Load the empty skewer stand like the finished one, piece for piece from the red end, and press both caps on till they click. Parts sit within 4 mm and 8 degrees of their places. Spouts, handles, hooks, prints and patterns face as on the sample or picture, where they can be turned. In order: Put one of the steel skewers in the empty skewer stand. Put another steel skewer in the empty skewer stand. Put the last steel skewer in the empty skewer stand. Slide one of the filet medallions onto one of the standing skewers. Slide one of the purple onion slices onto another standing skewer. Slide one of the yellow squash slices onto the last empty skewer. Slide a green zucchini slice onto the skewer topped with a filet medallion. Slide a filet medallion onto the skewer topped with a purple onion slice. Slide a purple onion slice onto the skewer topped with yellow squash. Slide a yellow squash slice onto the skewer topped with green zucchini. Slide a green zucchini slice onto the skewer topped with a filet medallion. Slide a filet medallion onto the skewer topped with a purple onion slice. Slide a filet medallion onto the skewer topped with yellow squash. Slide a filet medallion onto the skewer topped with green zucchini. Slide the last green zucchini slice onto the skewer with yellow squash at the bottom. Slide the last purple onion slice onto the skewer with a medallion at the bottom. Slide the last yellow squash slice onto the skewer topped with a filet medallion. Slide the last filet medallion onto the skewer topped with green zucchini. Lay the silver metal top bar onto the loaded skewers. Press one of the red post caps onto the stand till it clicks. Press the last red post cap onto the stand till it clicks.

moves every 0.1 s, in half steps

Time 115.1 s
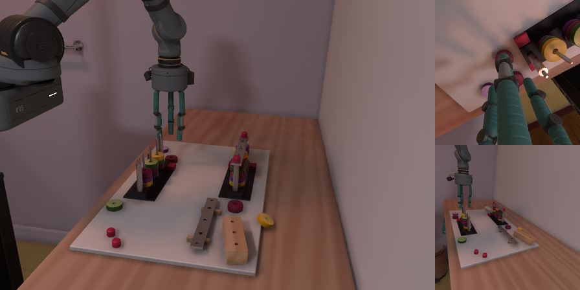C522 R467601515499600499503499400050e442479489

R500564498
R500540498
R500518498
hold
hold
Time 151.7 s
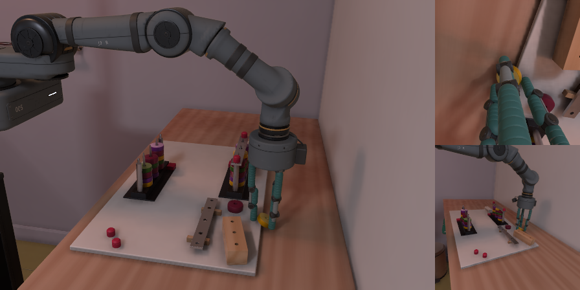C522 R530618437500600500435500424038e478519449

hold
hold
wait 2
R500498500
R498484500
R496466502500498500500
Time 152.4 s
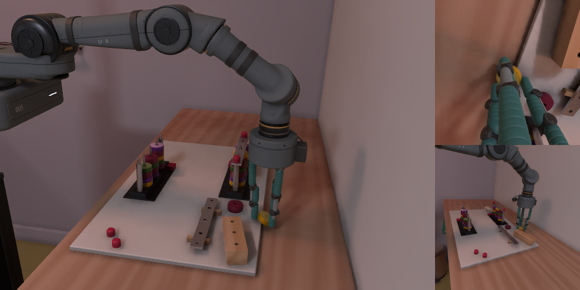C522 R530615437500600500436500424038e478517449

R483448511500490500500
R467436520500480502500
R452434531500470502500
R442436535500466502500
R436436540500466502500
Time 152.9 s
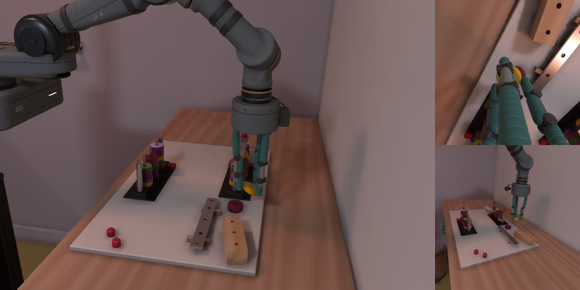C522 R519599444501600500455501411038e471495454

R436438540500466502500
R442452535500466502500
R450472531500464504500
R455496527500464504500
R457520526500464502500
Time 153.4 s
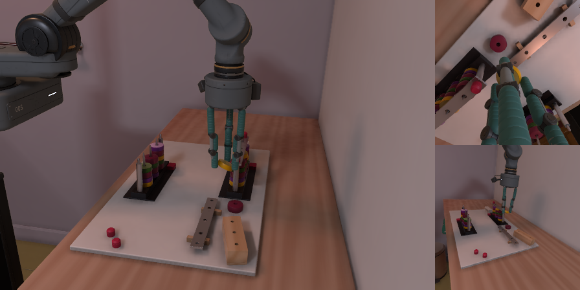C522 R505591453500600501486501401038e461479460

R448542533500466500500
R440554539500468500500
R438558539498466500500
R442556537498464500500
R444552535500466502500
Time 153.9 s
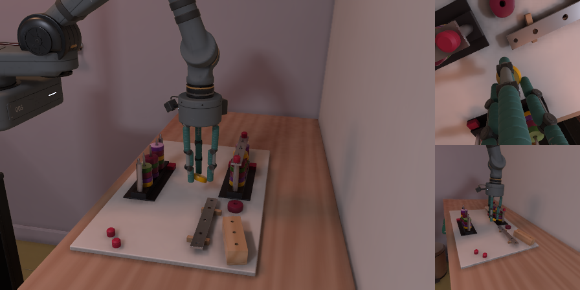C522 R490606463501600500519500402038e461479466

R448548531500470502500
R461536522500476500500
R477522515500484500500
R490510507
hold
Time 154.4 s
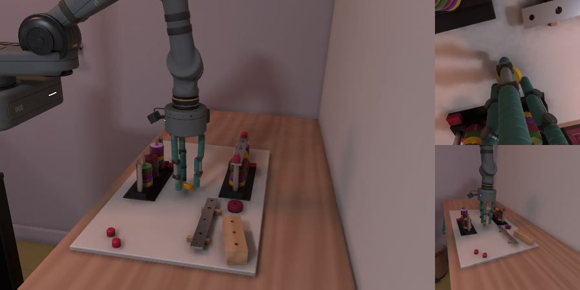C522 R482613468500600500534500406038e464482469

hold
hold
R500508500
R500516500
R500518500
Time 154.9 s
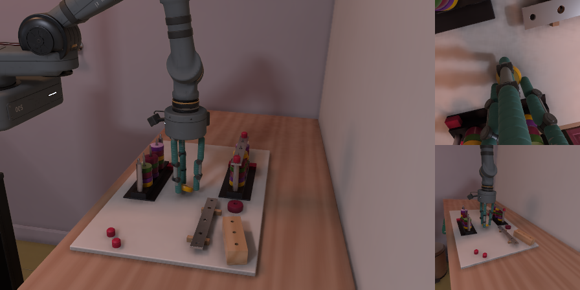C522 R482615468500600500534500406038e465484469

R502514500500500500510
R500514500500500500507
R500518500
hold
hold
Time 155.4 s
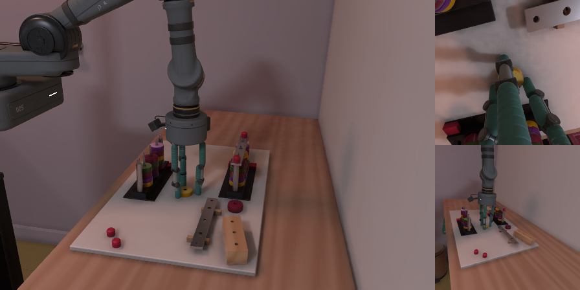C522 R482618468500600500534500406045e467487469

hold
hold
R498500498500500500487
R496500496
R496500496
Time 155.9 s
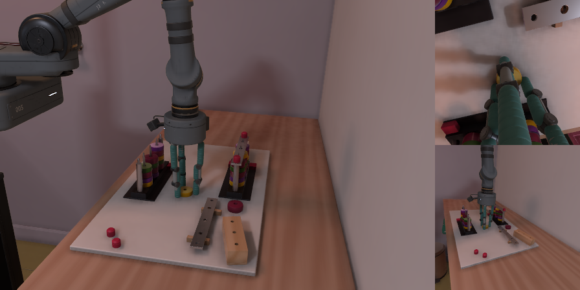C522 R482617467500600500534500406038e467486469

R498496498
R498482500
R494464504
R479440515500500500494
R463420524
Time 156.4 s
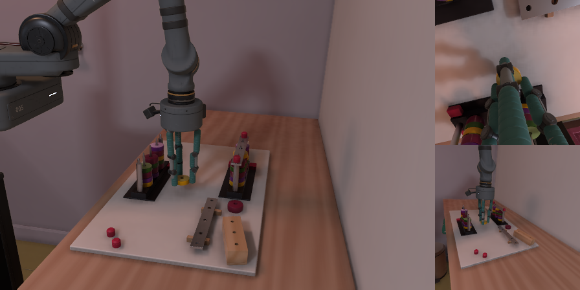C522 R479607469501600500534500406037e461479470

R452414533
R444416537
R442424537
R446436535
R460458528
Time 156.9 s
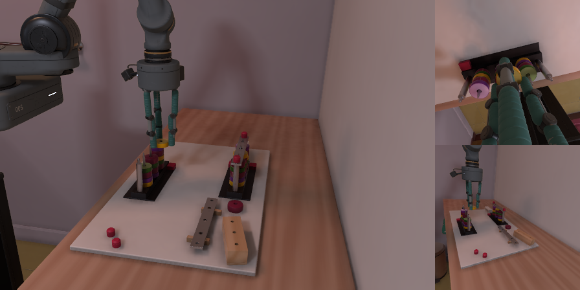C522 R465587478501600500534500406036e438462477

R473478520
R488492509
hold
R500500500
hold
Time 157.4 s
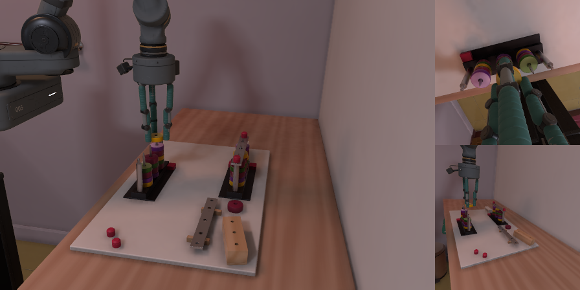C522 R462585480500600500534500406036e433460478

R498502502
R488506507
R477514511e497502518
R476520509e503508524
R482524507e511512521
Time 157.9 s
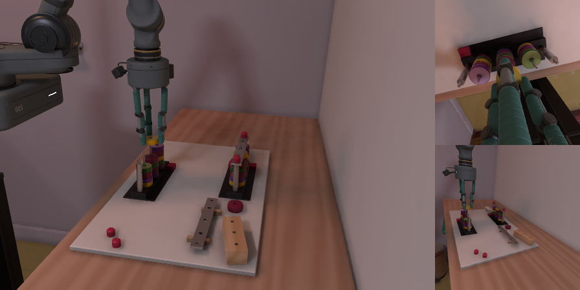C522 R458589482500600501534500406036e434461481

R492530504e521516515
R498534500e529520508
R500534498e532524504
R500542498e538530504
R500544500e536532504
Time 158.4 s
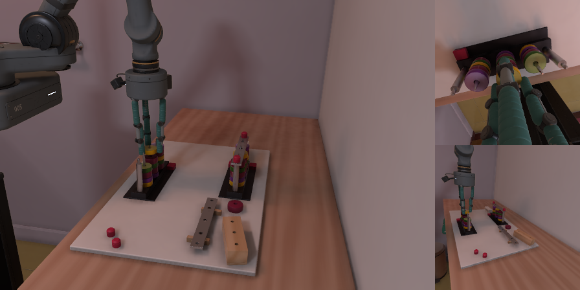C522 R457596482500600501534500406036e440465483

R500538500
R500526500
hold
hold
R500508500
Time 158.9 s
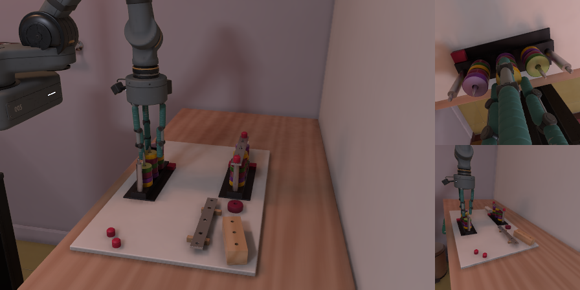C522 R457598482501600500534500406036e442468484

R500502500500500502510
R500502500500500502505
R500502500
hold
R500494500
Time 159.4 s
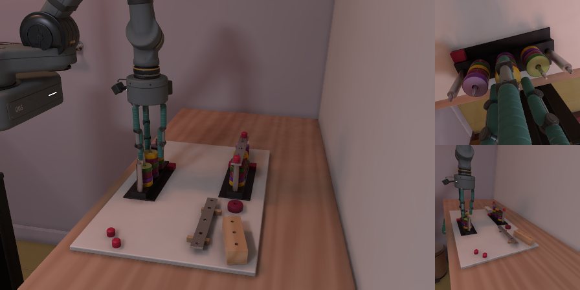C522 R457599482500600500534500406042e442468484

R502480500e472488506
R506464498e456480508
R523450487500494500500e458478500
R550450471500490500503e477484487
R576478456500488500500
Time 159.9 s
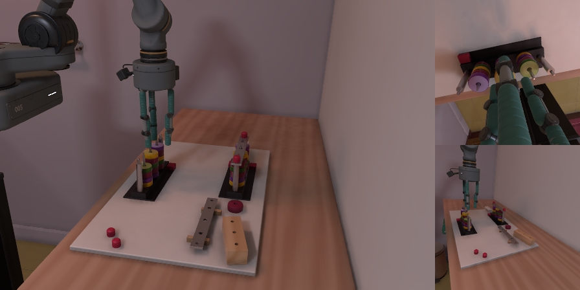C522 R465588478500600500538500408044e434463483

R591506447500486500504
R595522445500484500500
R595524445500484500500
R595522445500486498500
R595524445500486498503
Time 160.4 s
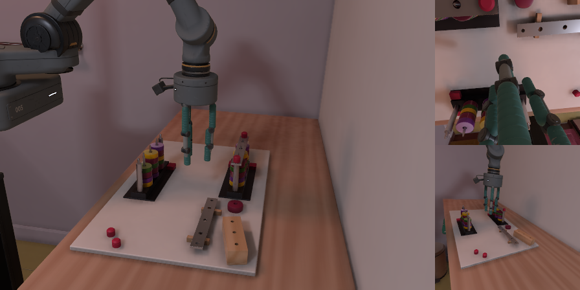C522 R490593463499600500551501414047e451473472

R593532447500484498500
R589542449500484496500
R580550456500488496500
R566554464500490496500
R545544475500492498500
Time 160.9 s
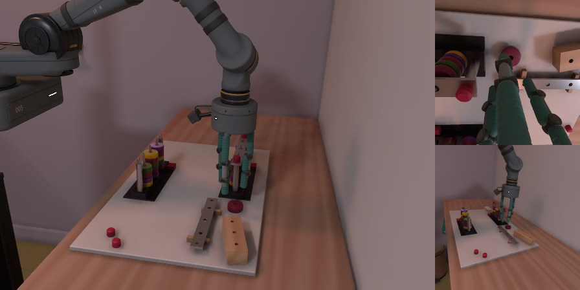C522 R509604452499600500560501420049e467490461

R527530484
R512514493
hold
hold
R502514500500500498500
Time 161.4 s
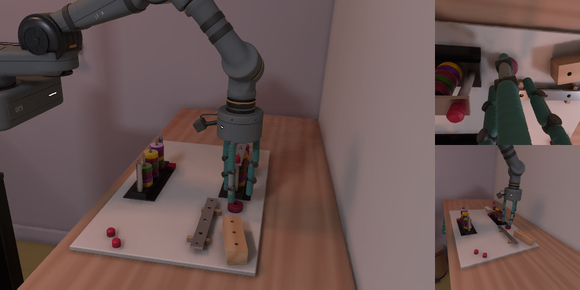C522 R513608450500600500561500421049e470495459

R502530498
R500538498
R500536500
R500526500
R500514500
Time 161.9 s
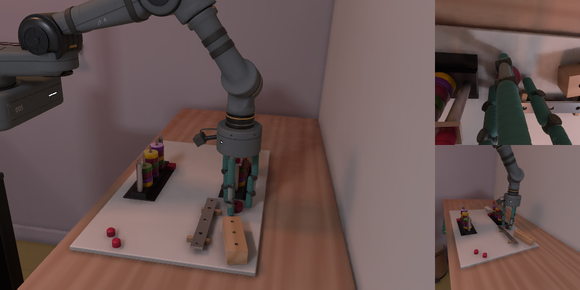C522 R513617449500600500561500421049e472500458

R500506500
hold
hold
R500500500500500500479
hold
hold
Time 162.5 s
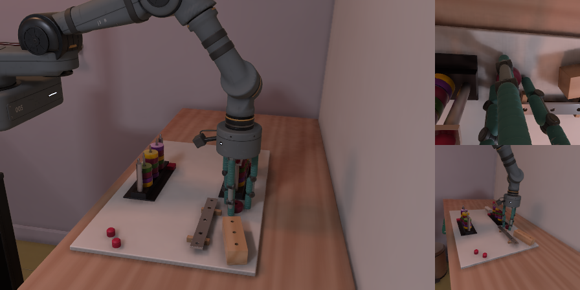C522 R513617450500600500561500421041e473501458

hold
hold
hold
hold
hold
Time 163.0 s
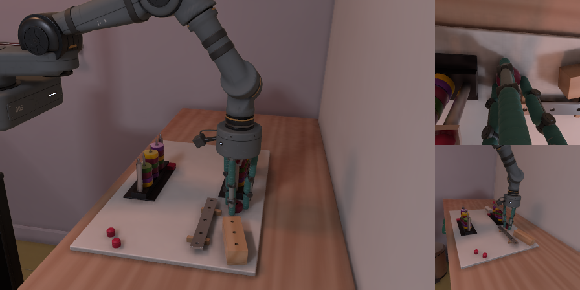C522 R513617449500600500561500421034e473501458

R500498500
R500484500
R498466502
R486444505500502500500
R468432510500504500500
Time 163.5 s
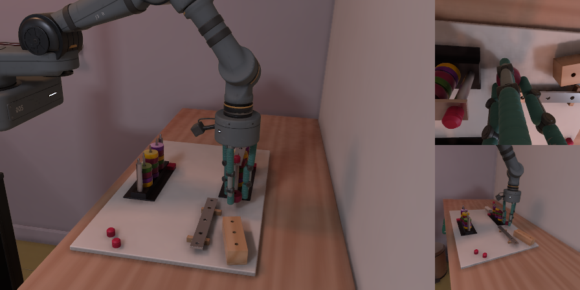C522 R511608450501600500561500421034e470495459

R441438519500510500500
R419452527500514502500
R410458531500516502500
R408460531500516504500
R408462531500516504500e436448536
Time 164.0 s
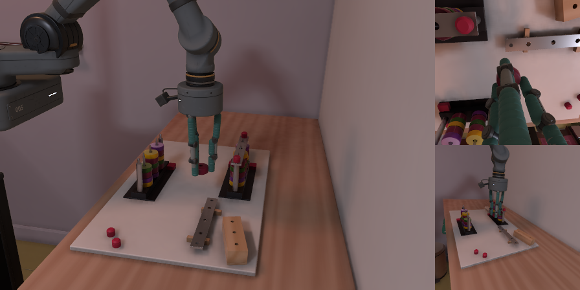C522 R492596457502600500551499414034e455476466

R408462531500514504500
R406462533500514502500
R408462531500514502500
R415466527500514504500
R425474524500514504500
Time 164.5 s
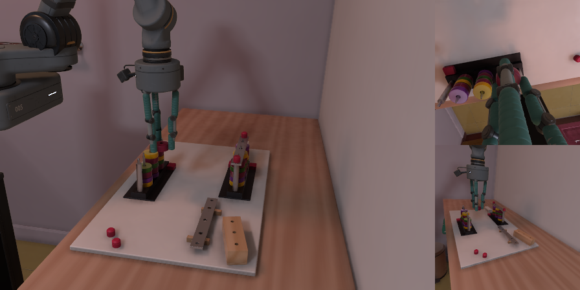C522 R465585466501600500538500408034e435463475

R449492517500510502500
R470506510500506502500
R488508505
hold
hold
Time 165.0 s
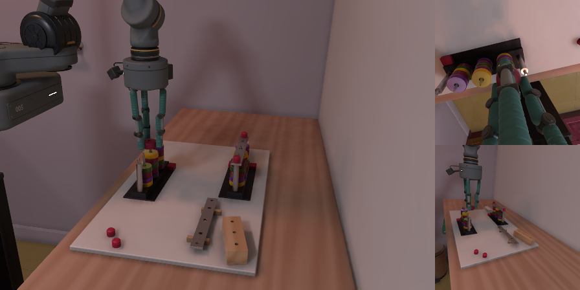C522 R459586468500600500535500406034e430461477

hold
R488508505e495506510
R478516509e491508515
R478522509498500500500e501512510
R488526505e510516505
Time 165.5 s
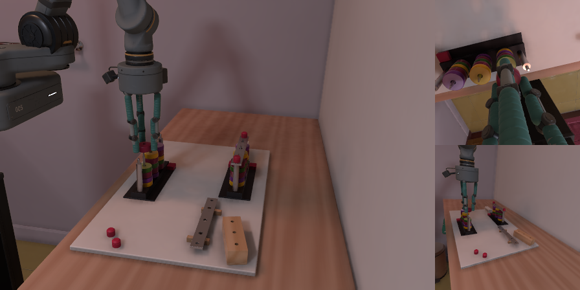C522 R456588470500600500535500406034e430462479

R494536500e522526499
R498540500e524528497
R500540500e522530497
R500538502e520528497
R500532500e518522495
